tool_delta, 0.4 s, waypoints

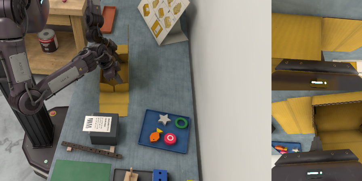R -60 939 846, 42 91 1, -3 0 100, 0. L -69 999 1055, 60 80 1, 0 -1 100, 3. Base. Camera 1020, 1 77 64, 100 -2 0

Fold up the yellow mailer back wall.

R504436500500507500500 L507498503502498501497 B500500500
